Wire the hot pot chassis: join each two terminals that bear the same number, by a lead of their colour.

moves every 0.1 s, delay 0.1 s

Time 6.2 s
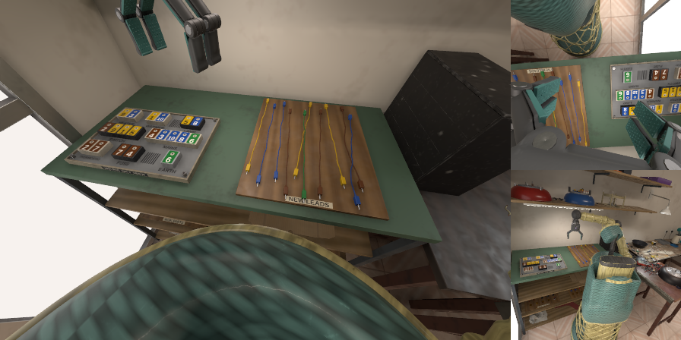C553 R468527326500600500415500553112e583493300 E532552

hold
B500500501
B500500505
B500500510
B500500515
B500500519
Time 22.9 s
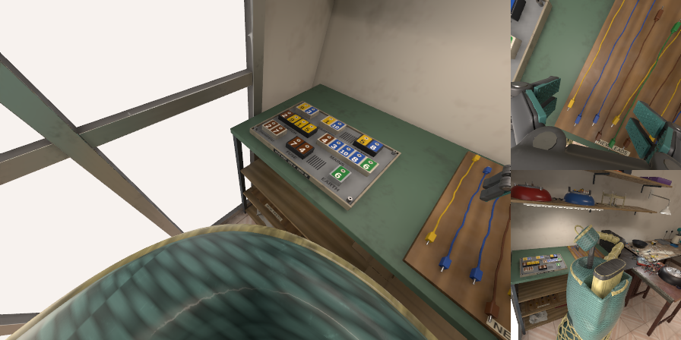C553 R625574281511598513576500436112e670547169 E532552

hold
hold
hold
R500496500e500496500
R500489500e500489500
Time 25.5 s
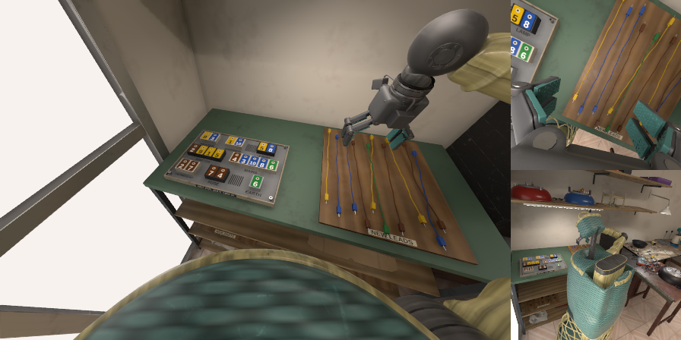C549 R568576346501598517600500495112e672548284 E494548

hold
hold
hold
hold
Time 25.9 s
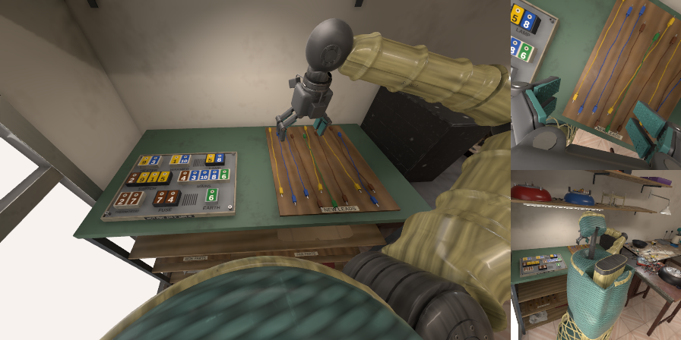C547 R533576360496598517597500523112e649549330 E478546

hold
hold
hold
R502501508503501500460
R504504518507502501460
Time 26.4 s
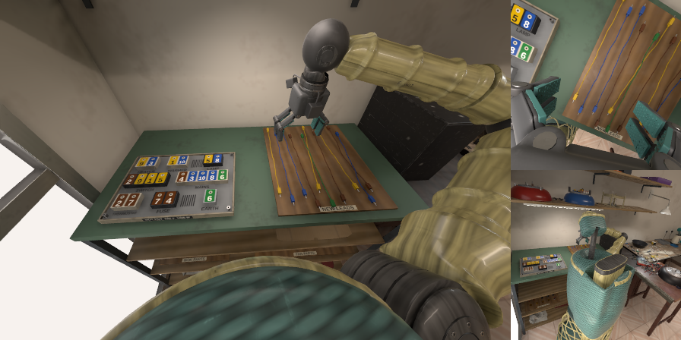C547 R532576361496598518597500523112e649549331 E478546

R508507533513503502460
R511510545518503502460
R513512552521503503460
R514513555523504503469
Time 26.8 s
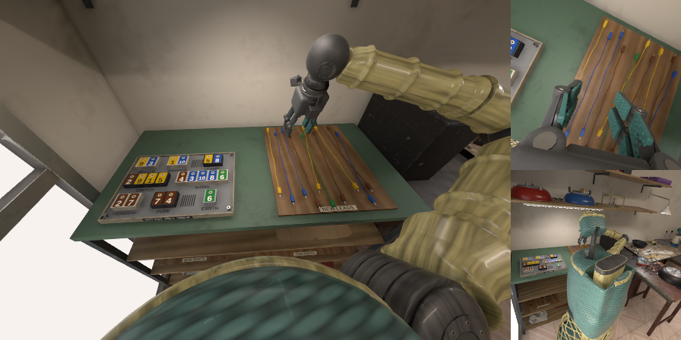C547 R536580377495592538598498519051e652554328 E478546

R515513555524504504500
R514514555524503504500
R514516553523503504500
R513520548523503504500
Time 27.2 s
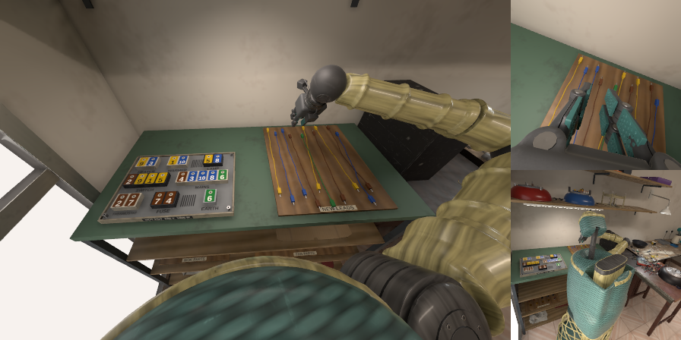C547 R542586402493574567599498512026e657563323 E478546

R510528535520503503500
R506535521516502503500
R502532509512501502500
R500524501507500501500
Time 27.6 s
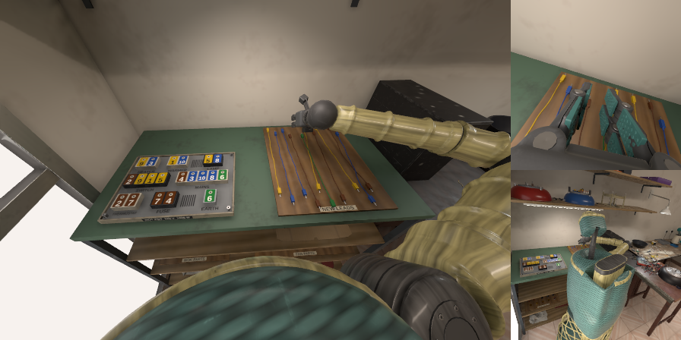C547 R546600415493554584600500508026e660570319 E478546

R499512499
R500504499501500500500
hold
hold
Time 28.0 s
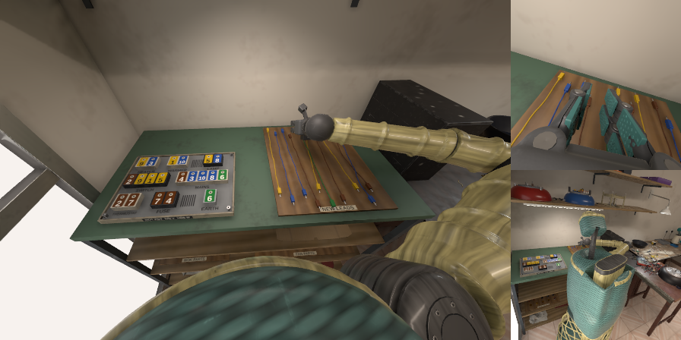C547 R547604415493550586600500508026e661572318 E478546

R499499500
hold
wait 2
R499503505
R498507512
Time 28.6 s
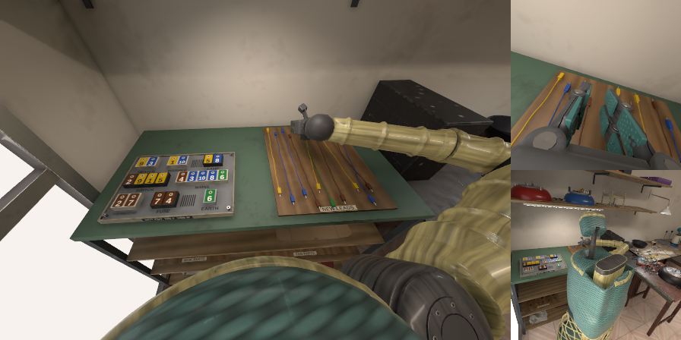C547 R546605416493550586600500508026e660572319 E478546

R497512521
R497515525
R497513522
R498508515501500500500
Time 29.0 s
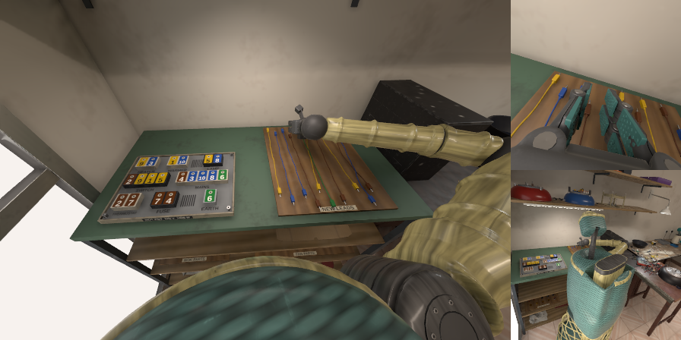C547 R545611426493550586600500508026e657570324 E478546

R499503507
hold
R499500499
hold
hold
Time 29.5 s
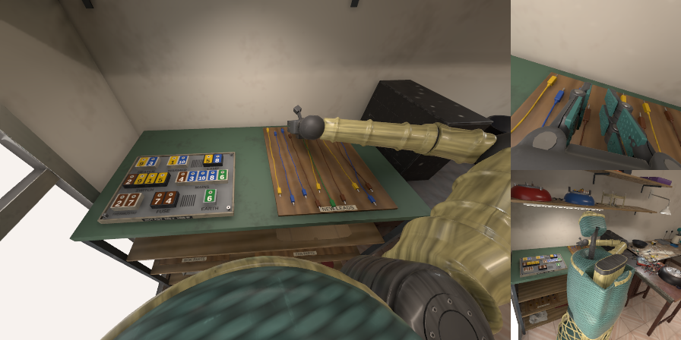C547 R545612428493550586600500508026e656570325 E478546

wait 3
R499498499
hold
hold
R500500500
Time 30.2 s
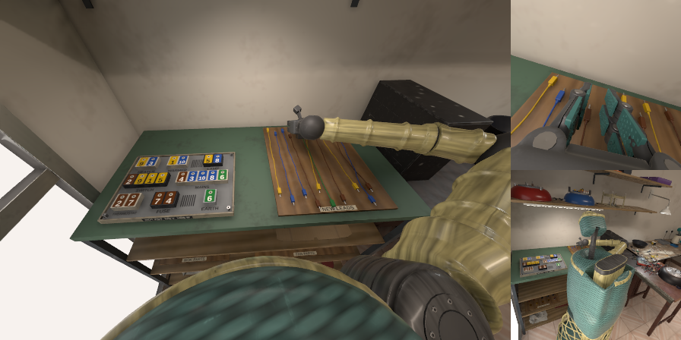C547 R545611428493550586600500508026e656570325 E478546

hold
R500500500500500500496
R499501500
R499504500
R499505501
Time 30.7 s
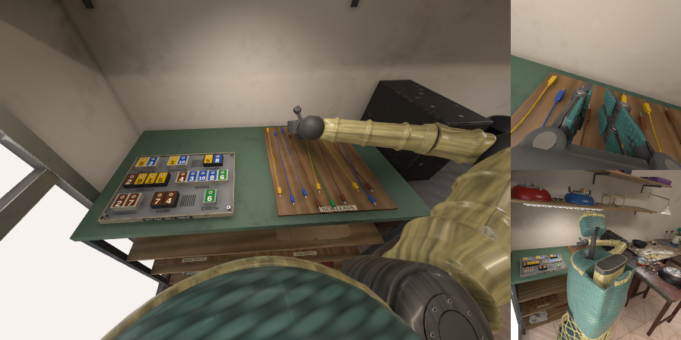C547 R545612428493550586600500508022e656570325 E478546

R500505501
R499505500500499500500
R499505500
R499505501
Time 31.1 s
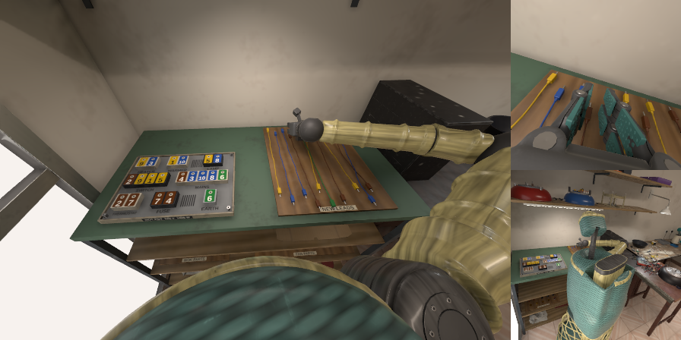C547 R545615428492550586600500509022e656570326 E478546

R499505501
R500505501
R500505501
R499505501
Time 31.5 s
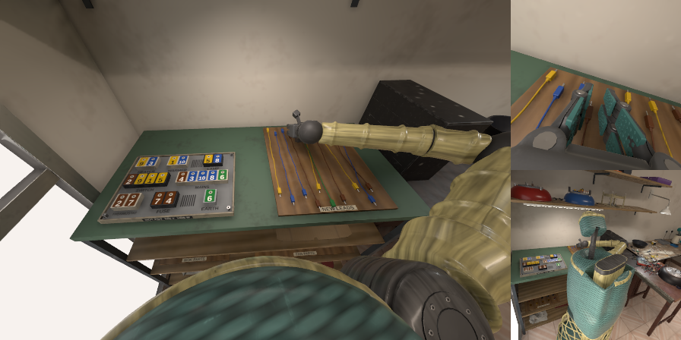C547 R545617429493550586600500509022e655570326 E478546

R499505501
R499505501
R500505501
R500505501500499500500
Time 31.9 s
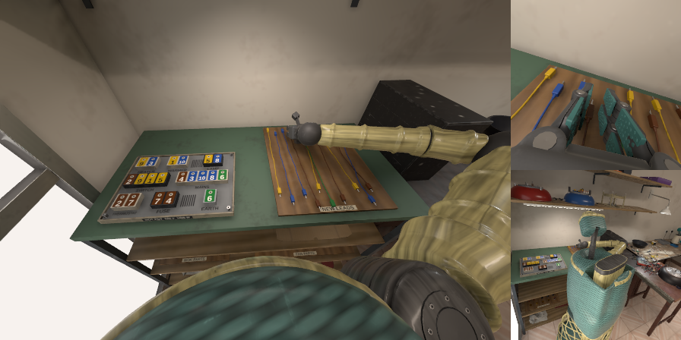C547 R545620430492550586600500509022e655570327 E478546

R500505500
R500505500
R499504501
R499504501
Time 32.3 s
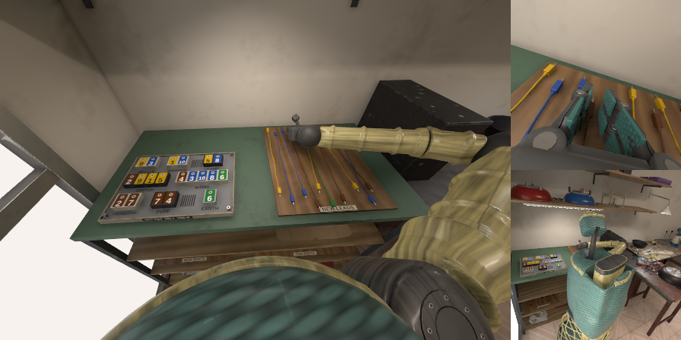C547 R545622430492550586600500510022e655571327 E478546

R500500500
hold
hold
hold
hold
